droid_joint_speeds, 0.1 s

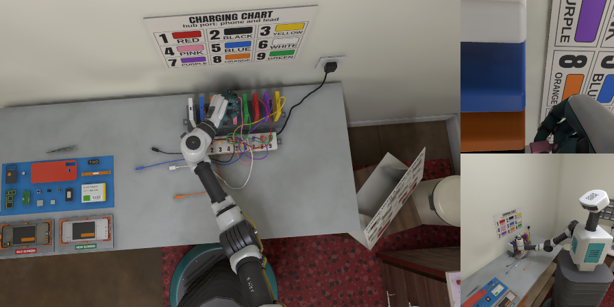R joints 33 14 49 -70 -65 39, 548 -532 996, -27 -82 -50, 80 -48 36, 0, tips 10 39 103, 19 56 108, 7 45 62, -10 43 56, -22 42 51. Torso joints 430. Base. Camera 283 -297 2091, 14 -10 -99, -63 -78 -1

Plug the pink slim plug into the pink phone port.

[-0.01, 0.01, 0.04, 0.02, -0.01, -0.04, 1.00, 0.000, 0.000, 0.000, 0.000, 0.000, 0.000, 0.000, 0.000, 0.000, 0.000, 0.000, 0.000, 0.000, 0.000, 0.000, 0.000, 0.000, 0.000, 0.00]
